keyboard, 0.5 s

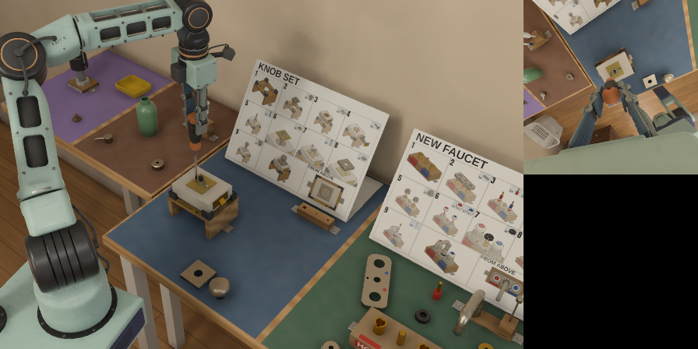R -146 866 1163, -4 100 0, 62 2 -78, 31. Base. Camera 1963, 1 66 75, 100 -1 0

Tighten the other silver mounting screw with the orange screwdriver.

> a4 s3 k2 e62 x31
